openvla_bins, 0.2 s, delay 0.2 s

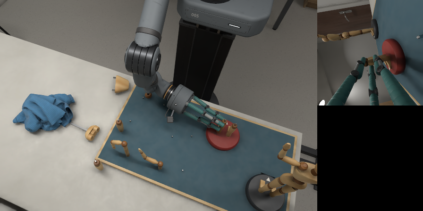R 222 65 866, 84 52 -16, -37 76 54, 29. Base. Camera 891, 1 -49 -87

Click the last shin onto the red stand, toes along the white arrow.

127 126 125 126 131 126 1 128 128 128
